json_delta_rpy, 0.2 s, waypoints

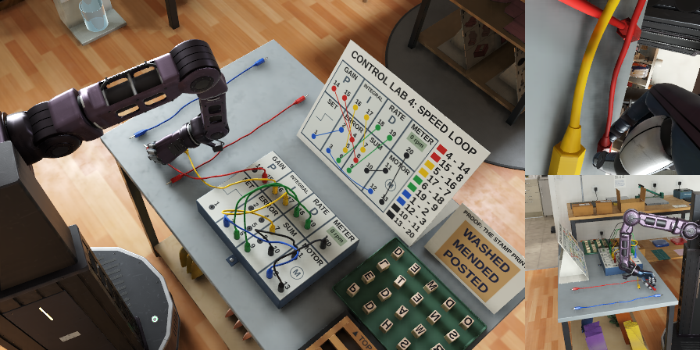R 158 -351 10, 69 45 -57, -57 82 -3, 4, tips 13 28 105, 13 52 107, 5 36 62, -8 34 56, -18 33 50. Base. Camera -690 -292 1170, 49 -21 -85, -39 -92 1

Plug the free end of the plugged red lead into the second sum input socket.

{"arm": {"position": {"x": 1.0, "y": -1.0, "z": -2.0}, "rotation": {"roll": -0.4, "pitch": 0.1, "yaw": -0.1}, "grip": 0.00, "thumb": {"thumb_x": 1.0, "thumb_y": 11.7, "thumb_z": -4.6}, "index": {"index_x": 3.0, "index_y": -16.1, "index_z": -6.5}, "middle": {"middle_x": 0.0, "middle_y": 0.0, "middle_z": -3.0}, "ring": {"ring_x": 0.0, "ring_y": 0.0, "ring_z": -3.0}, "little": {"little_x": 0.5, "little_y": 0.0, "little_z": -1.5}}}
